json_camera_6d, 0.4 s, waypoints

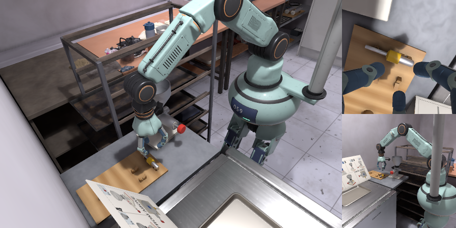R -72 112 838, 7 74 66, 55 53 -65, 42, tips 0 -29 147, 25 15 147, -24 14 147. Base. Camera 743, -6 -76 -65
{"arm": {"position": [-0.072, 0.112, 0.838], "rotation": [0.832, -0.411, 0.374, 0.551, 0.527, -0.647], "gripper": 0.042, "thumb": [0.000, -0.029, 0.147], "index": [0.025, 0.015, 0.147], "middle": [-0.024, 0.014, 0.147]}, "base": [0.000, 0.000, 0.000]}

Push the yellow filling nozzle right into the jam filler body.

{"arm": {"position": [-0.097, 0.130, 0.874], "rotation": [0.739, -0.512, 0.438, 0.665, 0.452, -0.595], "gripper": 0.042, "thumb": [0.000, -0.029, 0.147], "index": [0.026, 0.015, 0.146], "middle": [-0.025, 0.014, 0.147]}, "base": [0.000, 0.000, 0.000]}
